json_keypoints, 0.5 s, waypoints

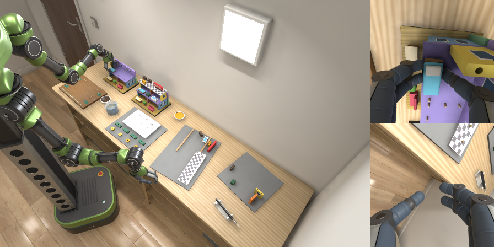R 553 -448 967, 51 -23 -83, 81 -20 55, 24, tips 0 -21 145, 12 20 147, -12 20 147. L 462 665 941, 3 -4 -100, 87 49 1, 20, tips 0 19 144, 12 -18 146, -12 -18 145. Base. Camera 518 -1119 2233, 21 61 -76, 95 -31 1
{"right": {"points": [491.3, -420.5, 1066.3, 535.0, -443.9, 954.9, 570.2, -452.6, 979.0], "thumb": [0.0, -20.7, 145.5], "index": [11.5, 19.7, 146.6], "middle": [-11.5, 20.1, 146.8]}, "left": {"points": [458.0, 669.8, 1060.9, 479.1, 674.9, 941.2, 444.4, 655.4, 940.9], "thumb": [0.0, 19.2, 144.1], "index": [11.5, -17.7, 146.2], "middle": [-11.5, -17.6, 145.3]}, "base": [0.0, 0.0, 0.000]}

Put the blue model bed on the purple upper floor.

{"right": {"points": [491.5, -420.2, 1066.4, 535.4, -443.7, 955.1, 570.2, -452.3, 979.0], "thumb": [0.0, -20.6, 145.5], "index": [11.5, 20.0, 146.7], "middle": [-11.5, 19.9, 145.9]}, "left": {"points": [459.7, 669.3, 1059.5, 482.9, 677.0, 939.5, 440.5, 653.0, 939.7], "thumb": [0.0, 24.6, 144.5], "index": [11.5, -22.5, 146.4], "middle": [-11.5, -22.5, 145.6]}, "base": [-0.1, 0.0, 0.000]}
